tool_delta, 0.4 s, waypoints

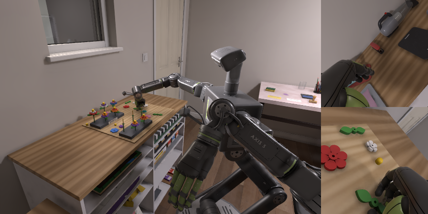R -175 632 1410, 0 100 0, 8 0 100, 13, tips 17 27 107, 17 67 107, 6 43 74, -10 40 66, -22 39 60. L 76 400 381, 0 100 0, 70 0 71, 96, tips 15 12 123, 21 -106 124, 4 -106 125, -13 -107 122, -28 -104 102. Base. Camera 637, 0 40 92, 100 -1 0

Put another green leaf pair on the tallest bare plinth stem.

R500500502500500500495t500505500i500495501m500500500r500500500l500500500 L499500500 B500500500
